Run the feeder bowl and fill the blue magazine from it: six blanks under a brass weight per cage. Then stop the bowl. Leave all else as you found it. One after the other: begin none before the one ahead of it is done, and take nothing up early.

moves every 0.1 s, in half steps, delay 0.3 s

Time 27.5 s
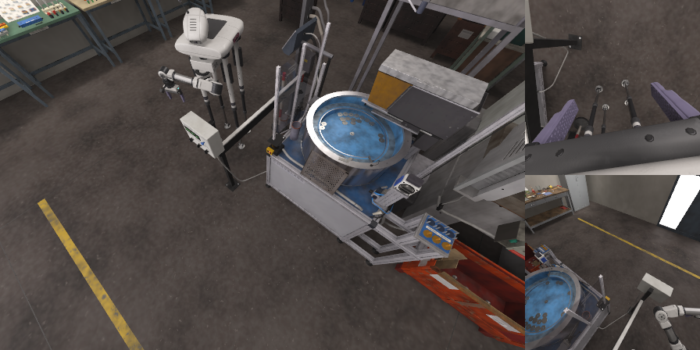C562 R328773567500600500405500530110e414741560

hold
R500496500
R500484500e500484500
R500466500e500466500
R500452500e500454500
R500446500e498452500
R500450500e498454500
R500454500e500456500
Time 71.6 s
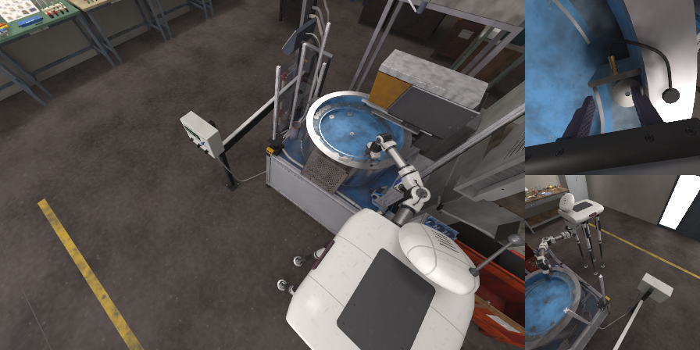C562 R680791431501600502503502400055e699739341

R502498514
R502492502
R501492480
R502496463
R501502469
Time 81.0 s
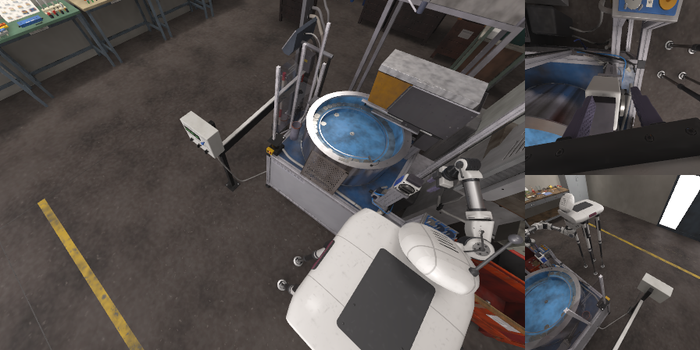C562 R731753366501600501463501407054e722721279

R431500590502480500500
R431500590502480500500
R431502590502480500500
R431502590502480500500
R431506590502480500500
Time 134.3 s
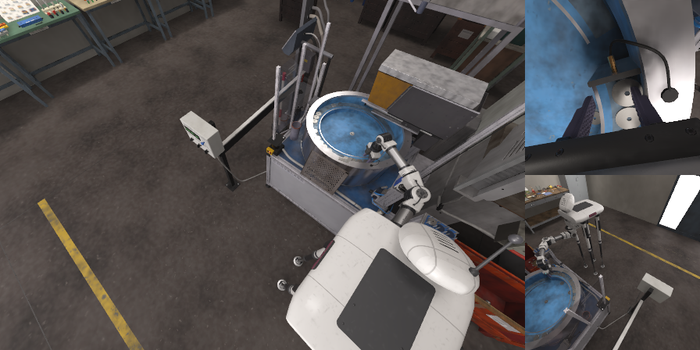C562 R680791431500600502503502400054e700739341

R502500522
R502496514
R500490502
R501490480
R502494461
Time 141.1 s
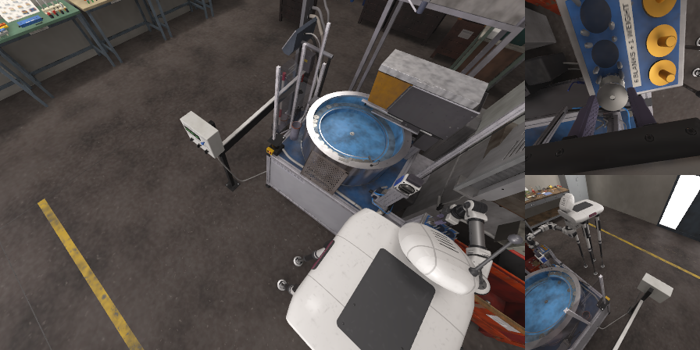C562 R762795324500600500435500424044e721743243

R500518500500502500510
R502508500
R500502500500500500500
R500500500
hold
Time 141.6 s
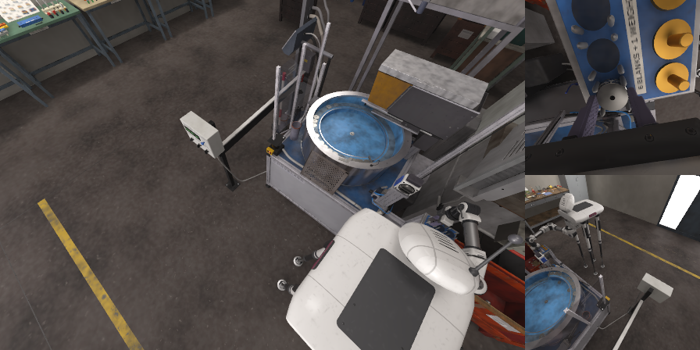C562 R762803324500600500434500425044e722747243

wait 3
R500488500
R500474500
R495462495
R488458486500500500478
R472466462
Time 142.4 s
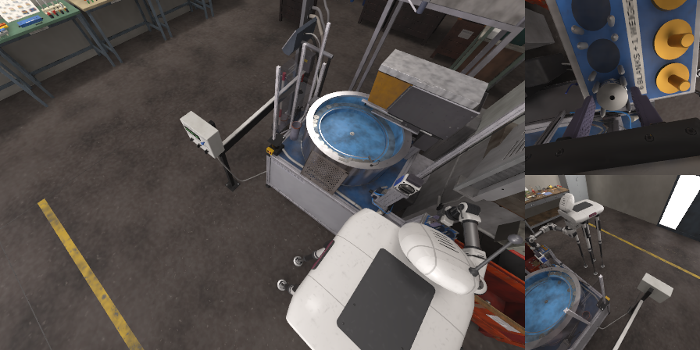C562 R762802324500600500435500424054e722746243

R456478440
R449490433
R450496439
R462500453
R477502469
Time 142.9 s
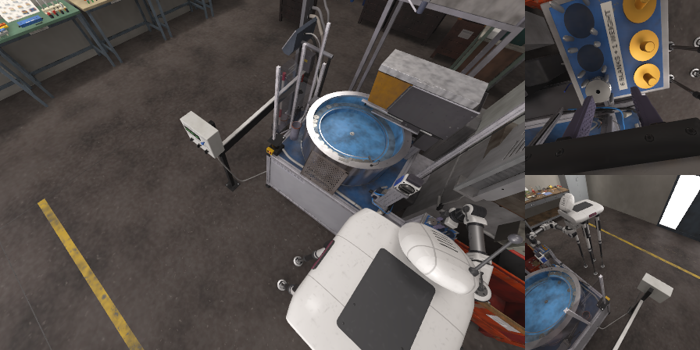C562 R757793317500600500435500424054e718742235

R490502485
hold
R498500500
hold
R500500500
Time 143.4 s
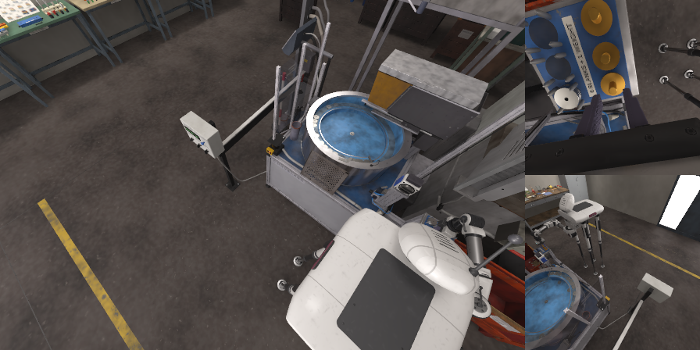C562 R749793306500600500435500424032e711742224

R500506500
R500512500
R500522500
R502532500
R502536500
R500536500
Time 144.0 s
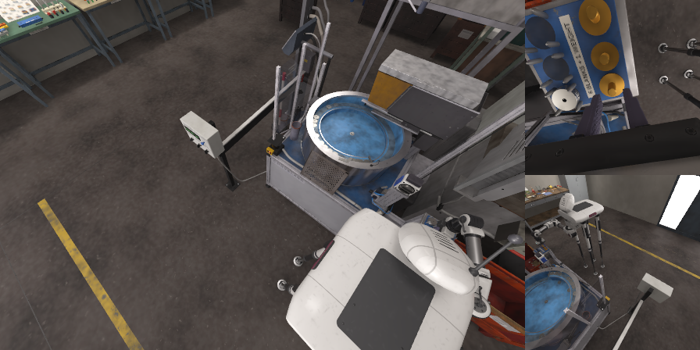C562 R748795306500600500435500424032e711743224

R500528500
R500518500
hold
hold
hold
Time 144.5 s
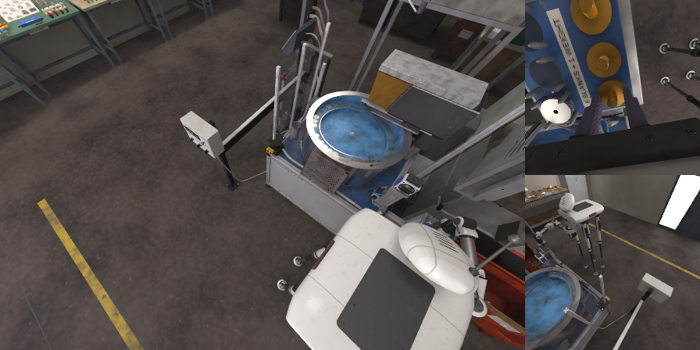C562 R749803306500600500435500424032e711746224

R500500500500500500468
hold
hold
hold
hold
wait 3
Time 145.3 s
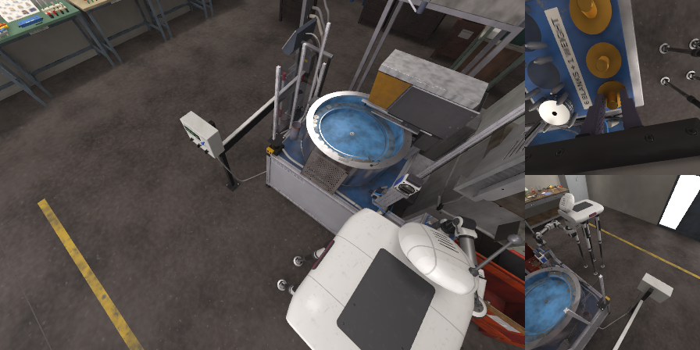C562 R749803306500600500435500424014e711747224

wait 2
R500486500
R500468500
R505446505
R510434515
R526444534
R540464550
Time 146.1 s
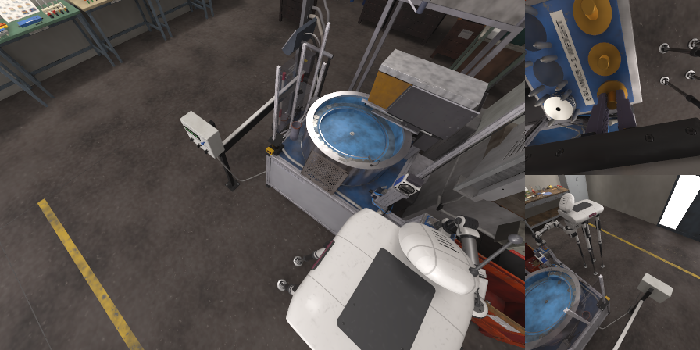C562 R749797306500600500435500424013e711744224

R549484563
R549494563500500498500
R539498552
R528500536
R515500518
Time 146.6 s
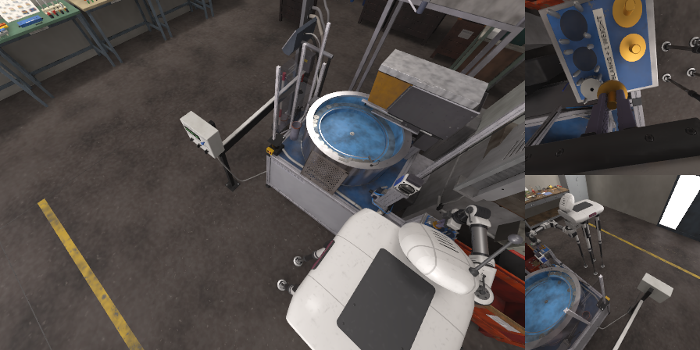C562 R759789319499600500435499424013e719739239

hold
hold
hold
R500504500
R500510500
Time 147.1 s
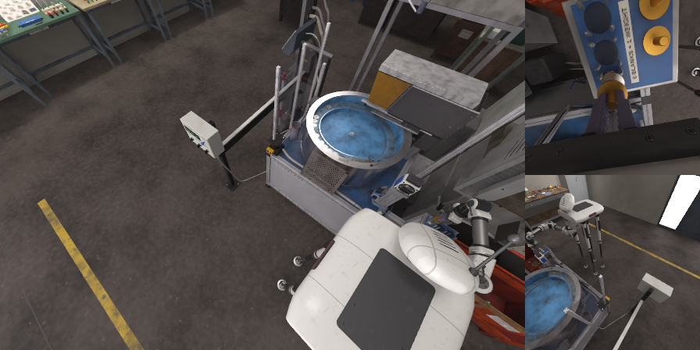C562 R762789324500600500435500424013e721739244

R500520500
R500530500
R500534500
R498532500
R500524498
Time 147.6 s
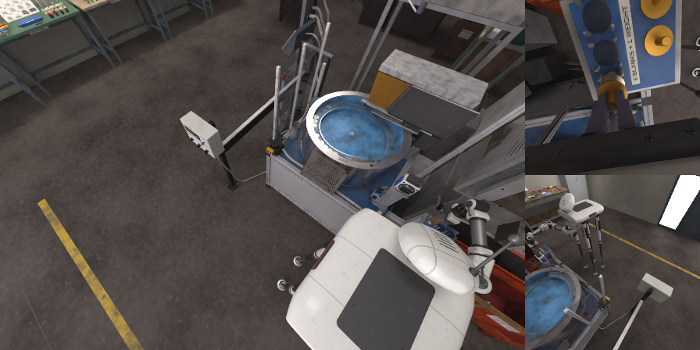C562 R762793324500600500435500424013e721741244

R500516498500500500517
R500508500
hold
hold
hold
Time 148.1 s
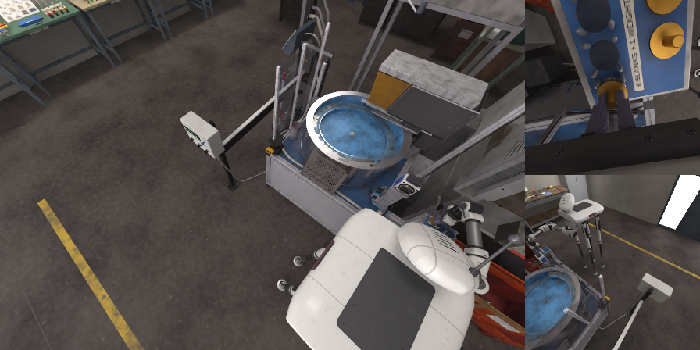C562 R762799324500600500435500424013e721744243

hold
hold
hold
R500478500500500500524
R500454500
R498424502
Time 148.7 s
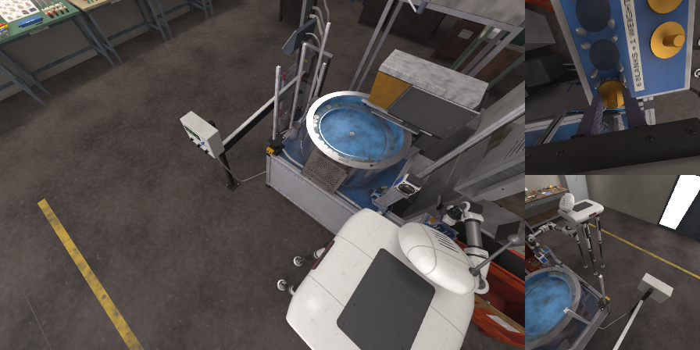C562 R762799324500600500435500424030e721744243

R497404505
R490390514
R483390523500498500500
R472396537500494500500
R462406551500490500500
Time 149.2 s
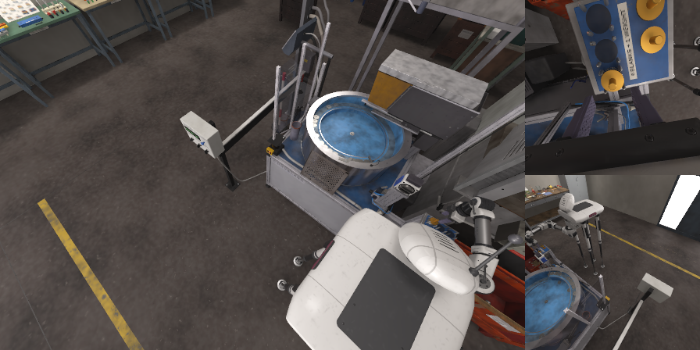C562 R761779325500600500435500424054e720734245

R450424567500486500500
R441442576500482500500
R435460585500480500500
R431474590500478500500
R432486592502478500500
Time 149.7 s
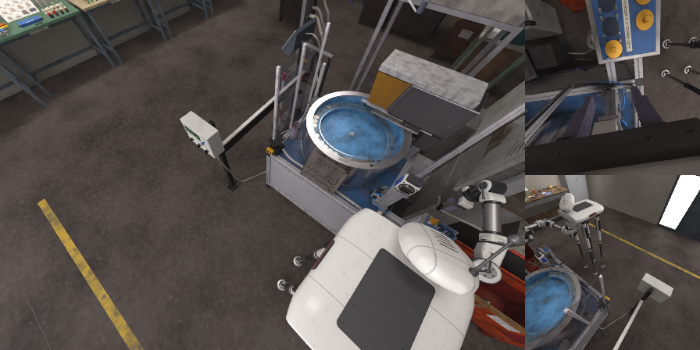C562 R751757339501600500443501418054e720723257

R430496592502480500500
R430500592500480500500
R430500594500478500500
R430500594502478500500
R430502592502478500500
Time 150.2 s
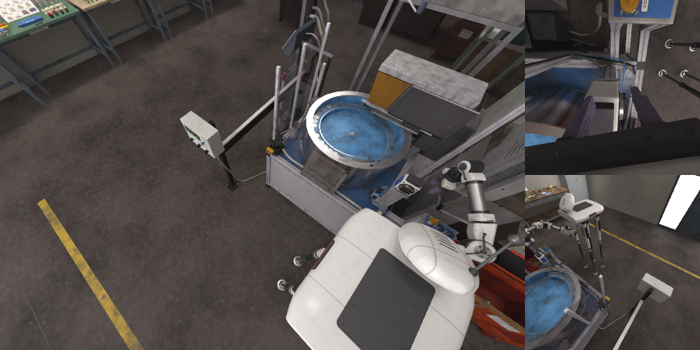C562 R734753361501600501457501410054e721720272

R430500592502478500500
R428500593502480502500
R428500593502480500500
R430502592502478500500
R430504594502478500500
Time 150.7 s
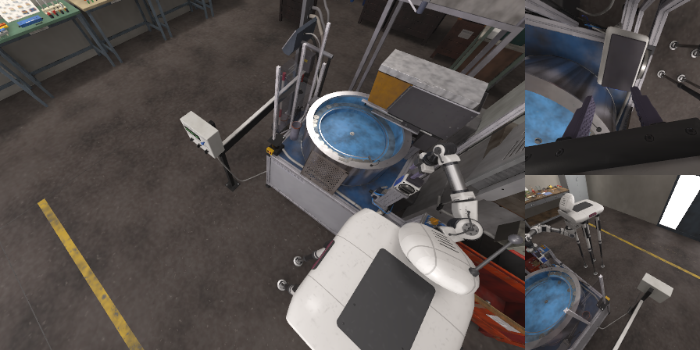C562 R714753388500600501478501403054e718719300

R432510594500480500500
R430518592502482500500
R431528590502482500500
R436544583502486500500
R443560576502492500500
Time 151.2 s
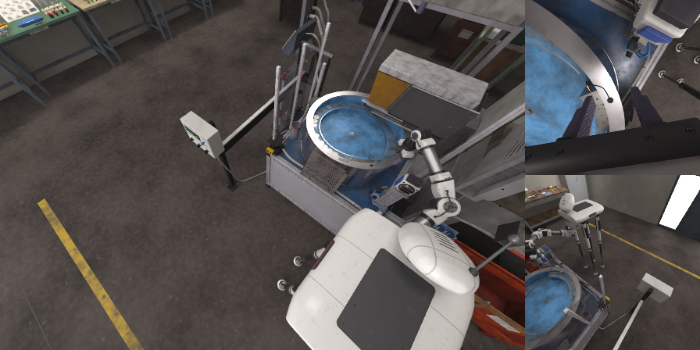C562 R696755412500600502496502400054e707721324

R455578560502496500500
R469588544
R485580523
R493560509
R500532502
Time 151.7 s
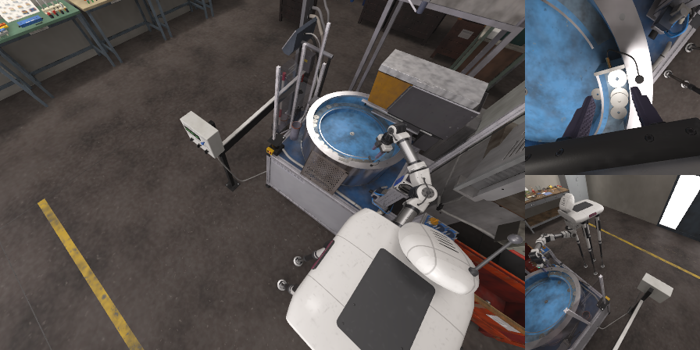C562 R683769428500600502504502400054e698727339

R500510500
hold
hold
R500508500
R500518502
R500532502
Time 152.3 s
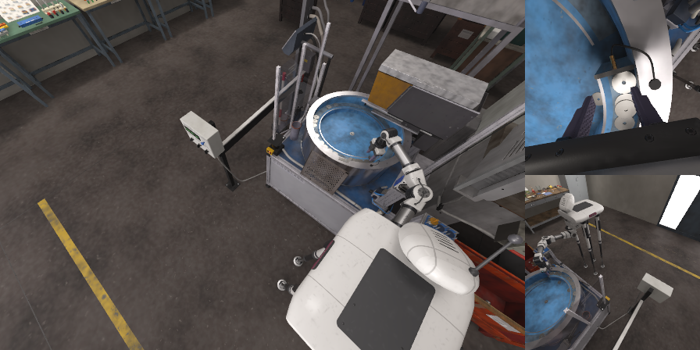C562 R681780431500600503503503400054e698733341

R500542502
R500542502
R500536500
R500524500
R500514502
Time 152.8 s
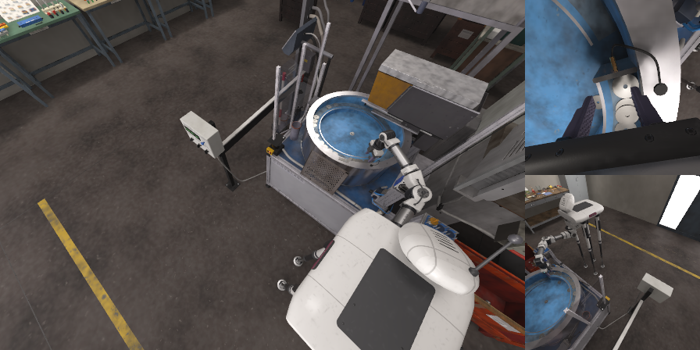C562 R682787431500600503503503400054e699737341

R498504514
R496502525
R494502527
R498500523
R498494512
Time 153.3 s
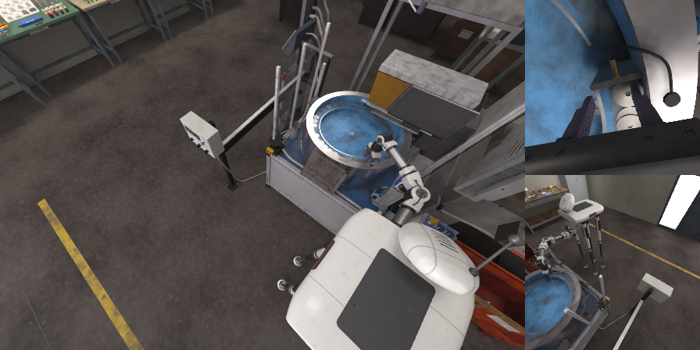C562 R681791433500600503503503400054e697739343

R500488502
R501490480
R502496461
R501504469
R500508490
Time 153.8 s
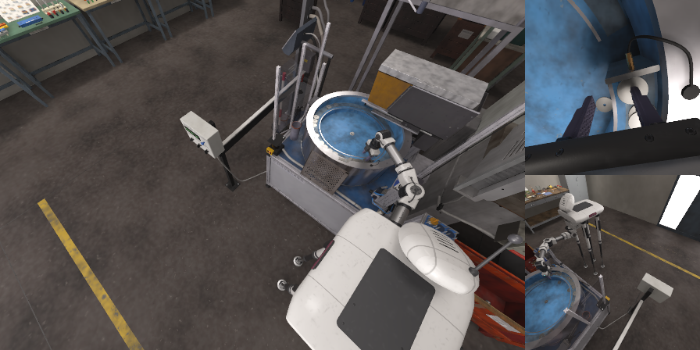C562 R681790436500600502503502400054e694739346

R500512500
R500510500
R500506500
R500504500500500500460
R500504500500500500460
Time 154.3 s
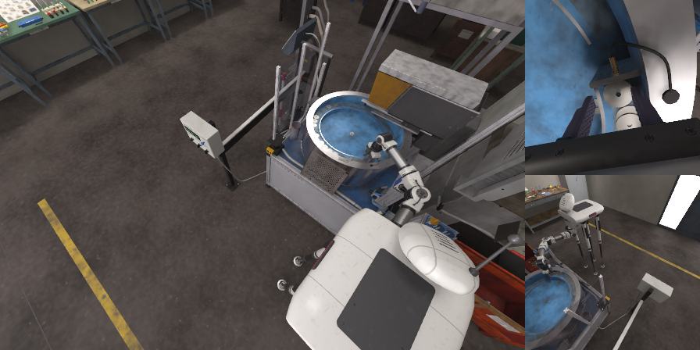C562 R681791431500600503503503400054e700739341

R500504500500500500460
hold
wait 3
R500504500500500500460
R500506500500500500465
hold
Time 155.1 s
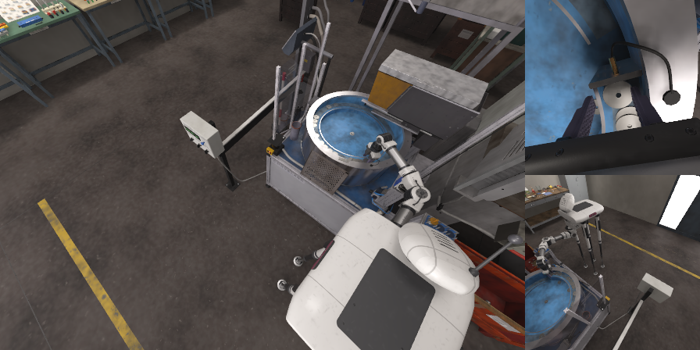C562 R681791431500600503503503400042e700739341

hold
hold
hold
hold
hold
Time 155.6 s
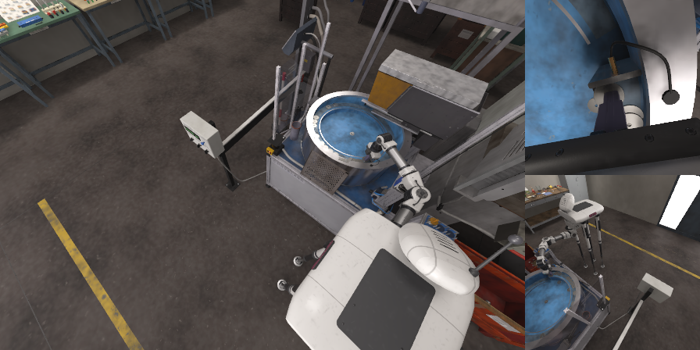C562 R681791431500600503503503400000e700739341

hold
R502504502
R500494502
R502482502500500500540
R502460500500500500540
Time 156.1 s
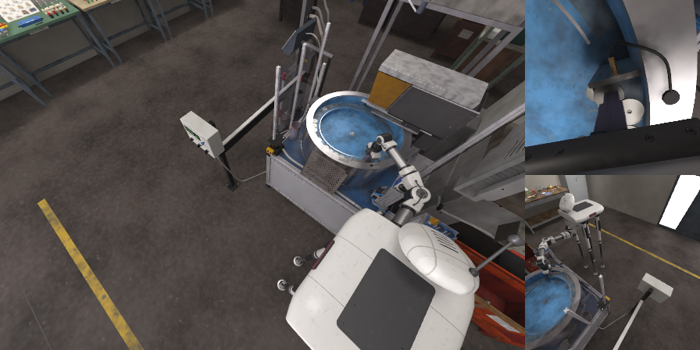C562 R681791431500600503503503400000e700739341

R502446498500500500540
R502450498500500498540
R502468500500500500540
R502484500500500500534
hold
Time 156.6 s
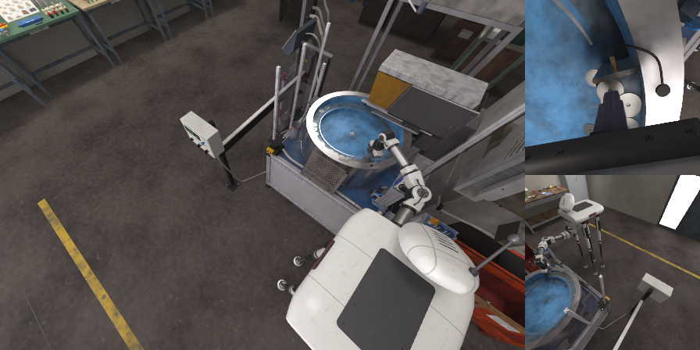C562 R681784431500600503503503400006e699736341

hold
hold
hold
hold
hold
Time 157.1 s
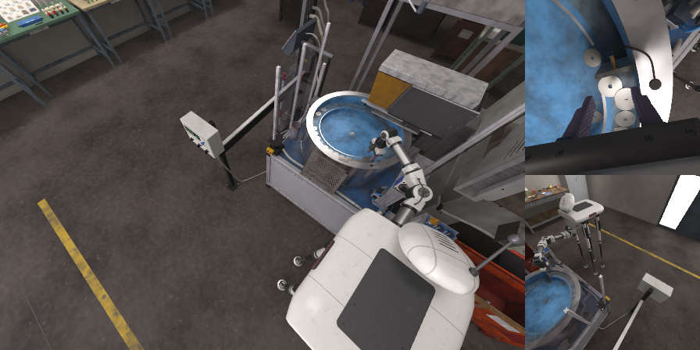C562 R682780431500600503503503400054e698733341

hold
hold
hold
hold
hold
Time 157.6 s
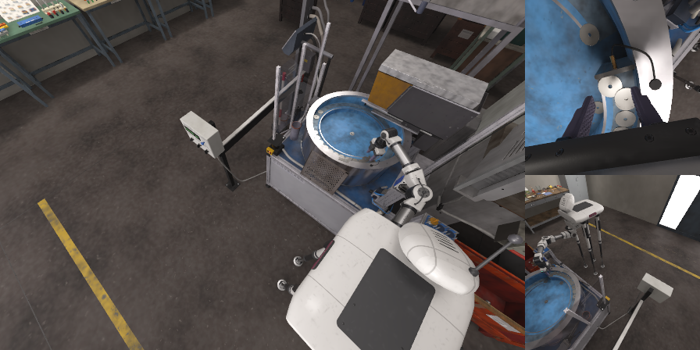C562 R682780431500600503503503400054e698734341

hold
hold
hold
hold
hold
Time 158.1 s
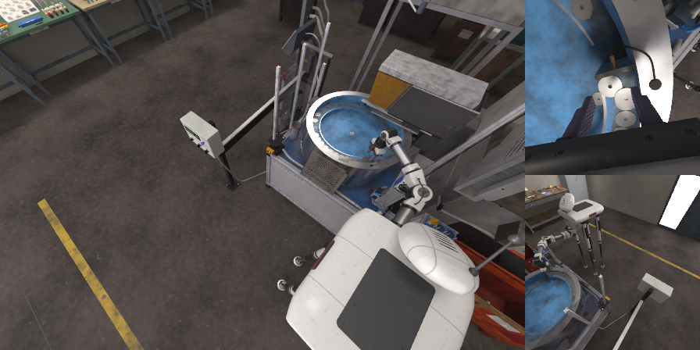C562 R682780431500600503503503400054e698734341

hold
hold
hold
R490506502
R480514501
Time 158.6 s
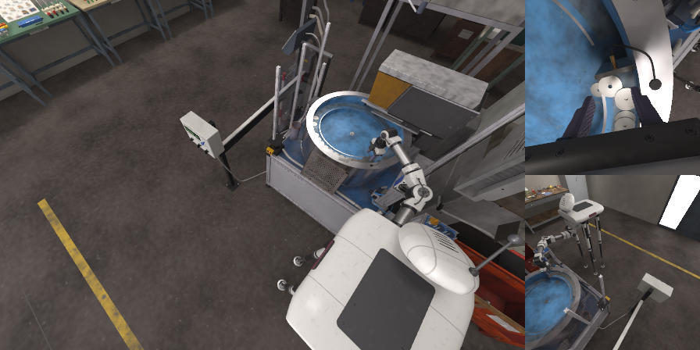C562 R682780431500600503503503400054e698734341

R466526503
R462536502
R470540503
R484538501
R494528501
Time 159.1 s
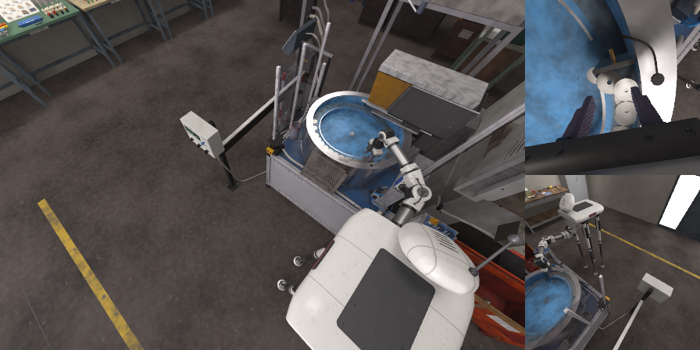C562 R676784431500600502503502400054e697736342

R500516502
R511506508
R525504516
R531504519
R529504518
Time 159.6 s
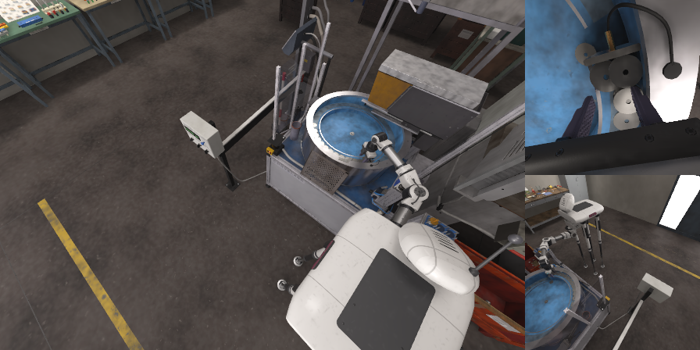C562 R674790432500600502503502400054e697738343

R525504514
R520502513
R513496508
R506490499
R501490480
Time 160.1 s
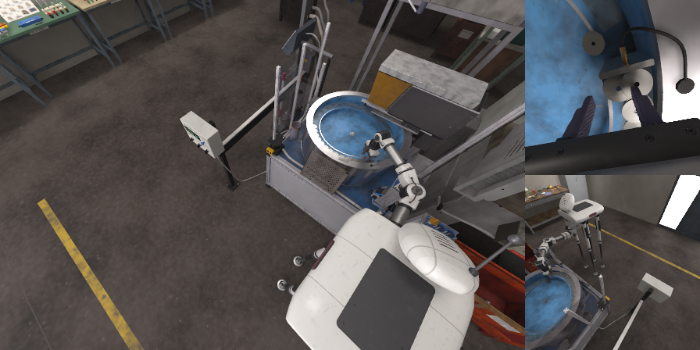C562 R679790435499600502503502400054e695739345

R500494462
R501498469
R500498488
hold
hold
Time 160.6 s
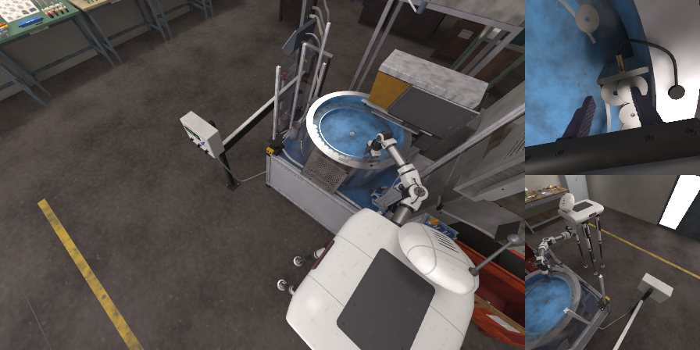C562 R681789432500600502503502400054e698738342

hold
hold
hold
hold
hold
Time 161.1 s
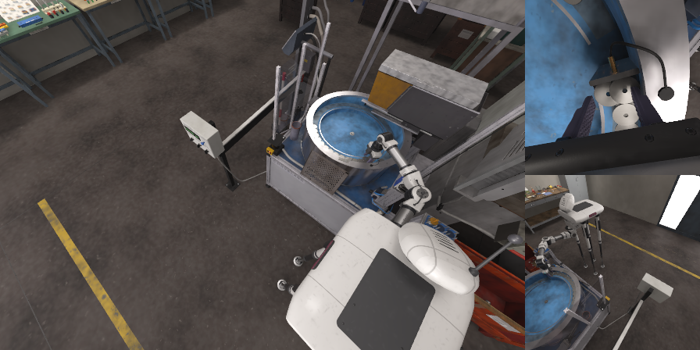C562 R681789431500600503503503400054e699738341

hold
hold
hold
hold
hold
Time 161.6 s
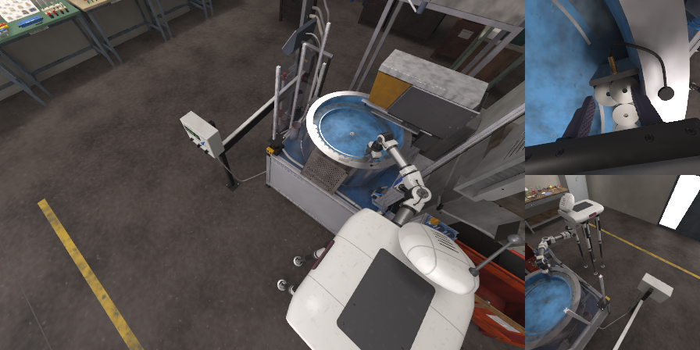C562 R681789431500600503503503400054e699738341

hold
hold
hold
hold
hold
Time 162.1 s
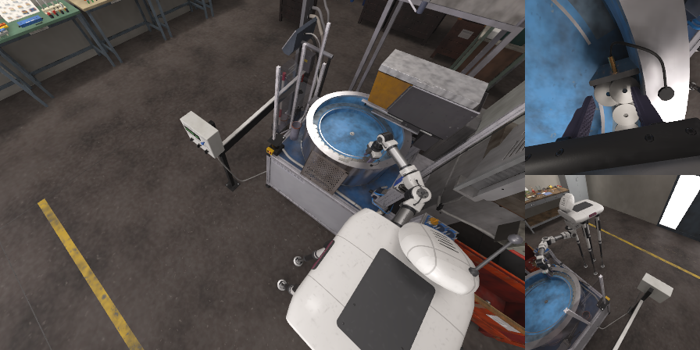C562 R681789431500600503503503400054e699738341

hold
hold
hold
hold
hold
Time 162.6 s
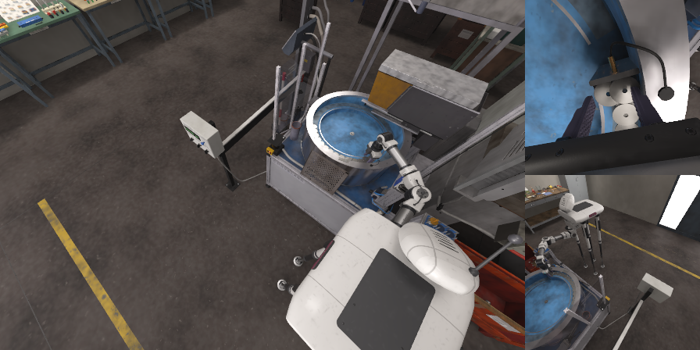C562 R681789431500600503503503400054e699738341

hold
hold
hold
hold
hold
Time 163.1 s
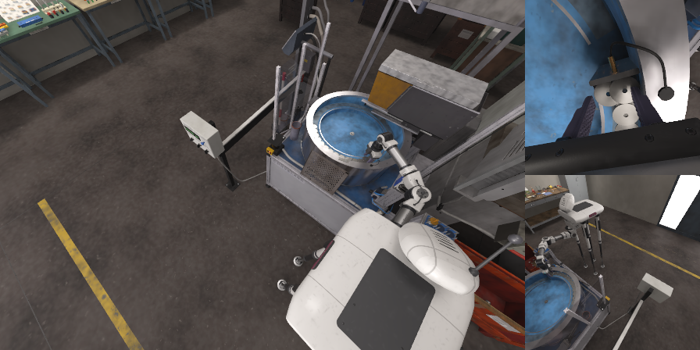C562 R681789431500600503503503400054e699738341

hold
hold
hold
hold
hold
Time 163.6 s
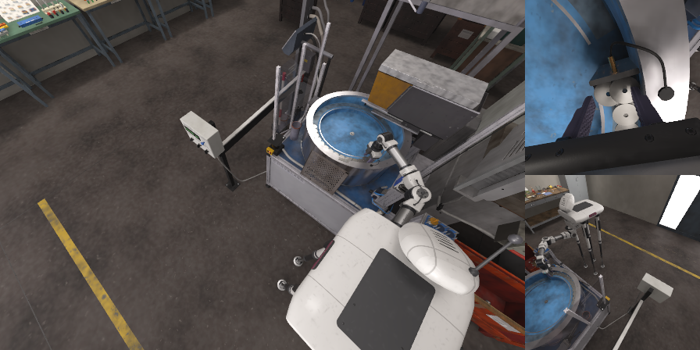C562 R681789431500600503503503400054e699738341

hold
hold
hold
hold
hold
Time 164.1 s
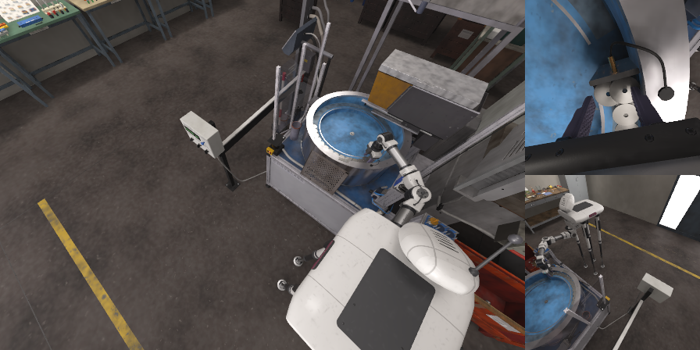C562 R681789431500600503503503400054e699738341

hold
hold
hold
hold
hold
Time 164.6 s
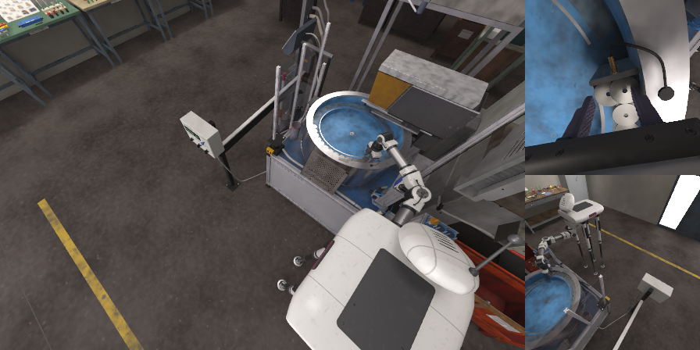C562 R681789431500600503503503400054e699738341

hold
hold
hold
hold
hold
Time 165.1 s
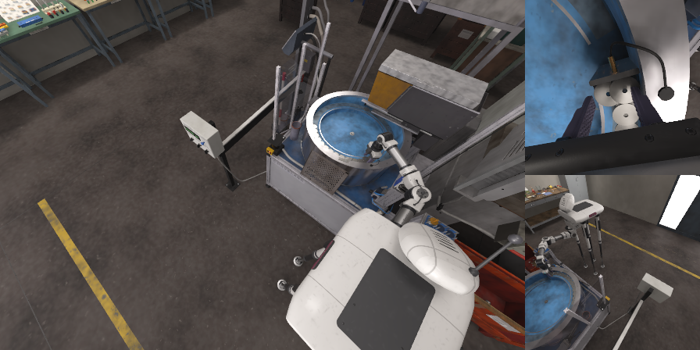C562 R681789431500600503503503400054e699738341

hold
hold
hold
hold
hold
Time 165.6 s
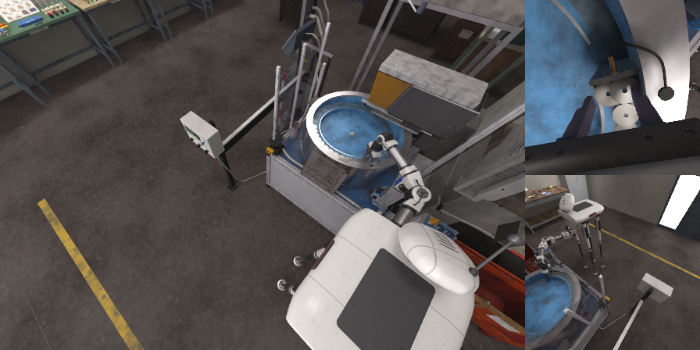C562 R681789431500600503503503400054e699738341

hold
hold
hold
hold
hold
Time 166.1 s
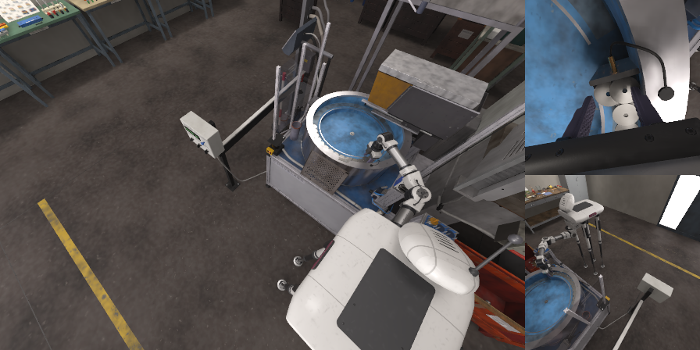C562 R681789431500600503503503400054e699738341

hold
hold
hold
hold
hold
